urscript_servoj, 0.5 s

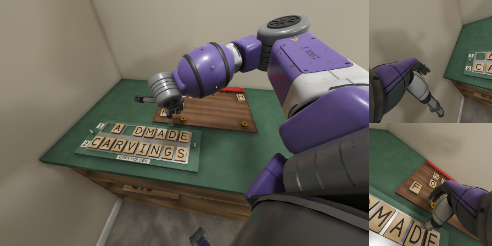R joints 130 55 -116 125 55 -92 122, 470 -257 78, -1 1 -100, 65 -76 -1, 62, tips 15 8 124, 24 85 125, 6 86 126, -10 40 65. L joints 83 39 -16 114 47 -115 30, 525 251 247, 0 0 -100, -100 0 0, 96, tips 15 12 123, 21 -106 124, 4 -106 125, -13 -107 122. Torso joints 417. Base. Head -40 47. Camera 152 -51 447, 52 -44 -73, -64 -76 0
servoj([2.2644, 0.9677, -2.0267, 2.1852, 0.9625, -1.6035, 2.1363]) # right
rq_move(90) # right
set_thumb([0.015, 0.008, 0.124]) # right
set_index([0.024, 0.085, 0.125]) # right
set_middle([0.006, 0.086, 0.126]) # right
set_ring([-0.010, 0.040, 0.065]) # right
servoj([1.4465, 0.6771, -0.2833, 1.9823, 0.8175, -2.0103, 0.5208]) # left
rq_move(0) # left
set_thumb([0.015, 0.012, 0.123]) # left
set_index([0.021, -0.106, 0.124]) # left
set_middle([0.004, -0.106, 0.125]) # left
set_ring([-0.013, -0.107, 0.122]) # left
set_torso([0.417])
set_base([0.000, 0.000, 0.0000])
set_head([-0.7005, 0.8218])

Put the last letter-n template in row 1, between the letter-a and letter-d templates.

servoj([2.2648, 1.0270, -2.0451, 1.7823, 0.9614, -1.3183, 1.7472]) # right
servoj([1.4430, 0.6773, -0.2845, 1.9823, 0.8161, -2.0084, 0.5207]) # left
set_base([0.000, 0.000, -0.0001])
